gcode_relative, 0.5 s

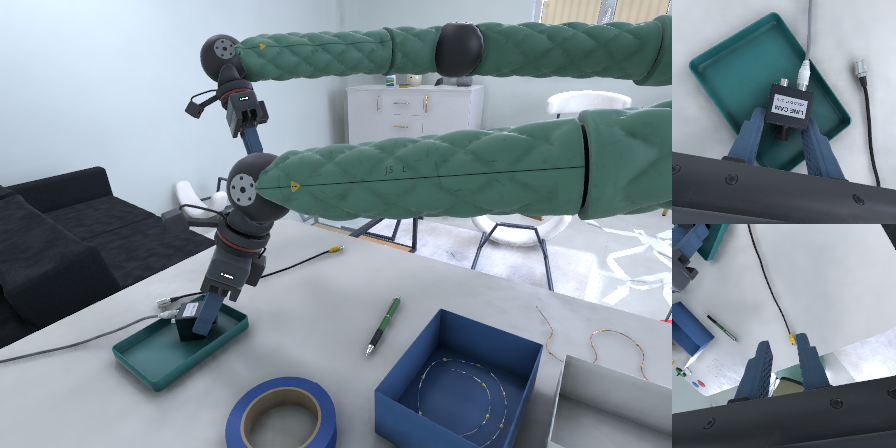R 1044 -353 178, -17 43 -88, 15 -88 -46, 26. L 1151 -99 33, 49 -6 -87, -12 -99 0, 39. Camera 1060 379 364, -20 -89 -41, -97 24 -5

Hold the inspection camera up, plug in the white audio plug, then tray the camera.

T2 G91 G1 X0.1 Y-0.4 Z-0.7 A0.0 B0.0 C0.0 S58.0
